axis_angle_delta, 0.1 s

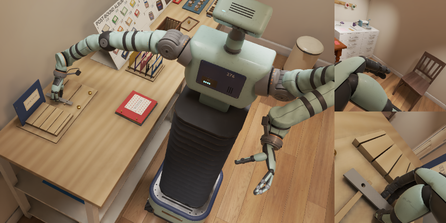R 207 -733 25, 5 0 -100, 100 6 5, 18, tips 13 22 105, 21 53 106, 6 53 106. L 497 205 498, 68 -58 -44, -61 -78 9, 81, tips 13 10 103, 18 -89 104, 3 -89 105. Base. Camera 1059 99 1322, -62 -18 -76, -41 90 11

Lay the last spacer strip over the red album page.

right position: 0.0 0.0 0.0; gripper: 0.1; thumb: 0.1 1.1 -0.3; index: -0.1 -0.3 -0.2; middle: 0.0 -0.2 -0.2
left position: 0.0 0.0 0.0
base: 0.0 0.0 0.0
